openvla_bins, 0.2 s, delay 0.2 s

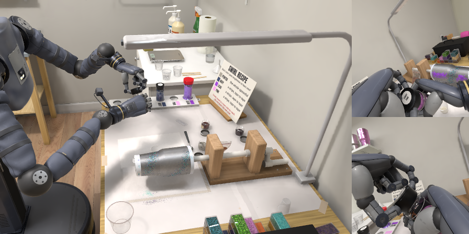R -131 -76 1227, 27 -19 95, 88 -34 -32, 0, tips 17 40 121, 21 49 123, 5 43 121, -13 48 122, -27 50 108. L -154 -97 1182, 26 95 15, -86 16 48, 24, tips 17 -19 109, 17 -71 108, 6 -46 63, -10 -43 56, -22 -42 51. Base. Camera 811, 3 -83 -56

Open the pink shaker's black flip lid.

128 128 128 128 128 128 0 128 128 128 128 128 128 128 128 128 128 128 128 128 128 128 127 127 128 135 125 142 27 128 128 128 128 128 128 128 128 128 128 128 128 128 128 128 128 128 128
